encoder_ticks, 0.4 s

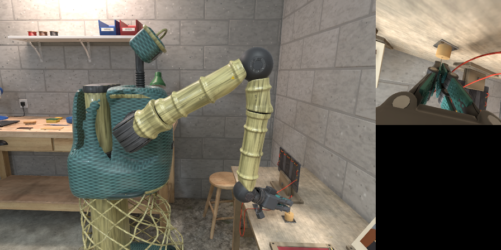R joints 124 6 -1 130 -24 69 -5, 706 -182 775, 85 32 -42, -35 94 1, 3. Torso joints 545. Base. Camera 333 -1118 1326, -5 98 -22, 100 5 0
3462,2119,2038,3523,1776,2833,1994,3,545,0,0,2048

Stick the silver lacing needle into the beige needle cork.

3448,2119,2038,3516,1776,2838,1992,0,545,0,0,2048
